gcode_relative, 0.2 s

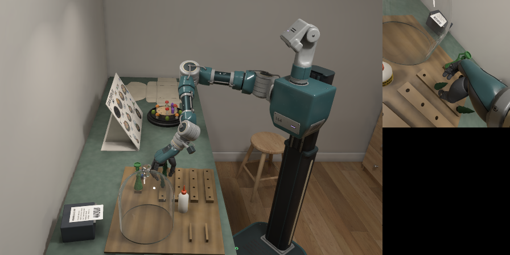R 571 -212 89, -1 0 -100, 93 -38 -1, 38, tips 15 21 124, 24 73 125, 6 73 126, -10 41 66, -22 39 59. Base. Camera 1236 729 965, -57 -67 -49, -78 62 6

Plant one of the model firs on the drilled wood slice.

G91 G1 X0.1 Y0.7 Z-1.0 A0.0 B0.0 C0.0 S37.4
